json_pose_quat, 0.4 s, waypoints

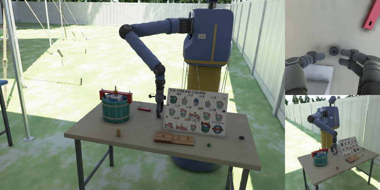R 631 -315 37, -3 -1 -100, -100 -7 3, 36, tips 0 -30 159, 15 29 160, -15 29 161. Base. Camera 2317 -8 822, -91 -24 -35, -26 97 1
{"arm": {"position": [0.631, -0.315, 0.037], "rotation": [0.014, 0.733, -0.680, -0.010], "gripper": 0.036, "thumb": [0.000, -0.030, 0.159], "index": [0.015, 0.029, 0.160], "middle": [-0.015, 0.029, 0.161]}, "base": [0.000, 0.000, 0.000]}

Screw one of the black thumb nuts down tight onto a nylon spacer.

{"arm": {"position": [0.629, -0.316, 0.004], "index": [0.015, 0.028, 0.161]}}
